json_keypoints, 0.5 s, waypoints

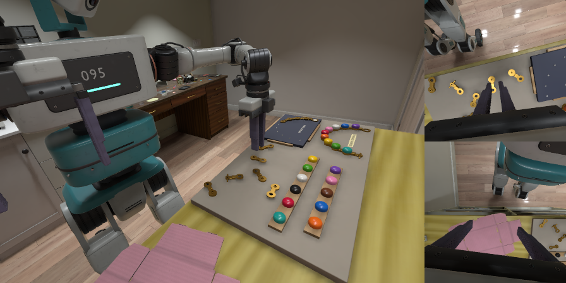R 305 -139 1053, 0 0 -100, 0 100 0, 128. L 331 359 890, 0 0 -100, -4 100 0, 20. Base. Camera 665 -126 1221, -67 58 -47, 69 71 -10
{"right": {"points": [305.3, -139.1, 1173.1, 305.4, -213.2, 1053.1, 305.5, -65.2, 1053.0]}, "left": {"points": [331.2, 358.9, 1010.1, 330.5, 379.7, 890.2, 332.2, 339.2, 890.0]}, "base": [0.0, 0.0, 0.000]}

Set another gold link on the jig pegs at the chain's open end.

{"right": {"points": [305.0, -139.0, 1173.3, 305.0, -213.0, 1053.3, 305.2, -65.0, 1053.3]}, "left": {"points": [333.5, 348.6, 1001.9, 334.0, 368.7, 881.9, 333.8, 328.3, 882.0]}}
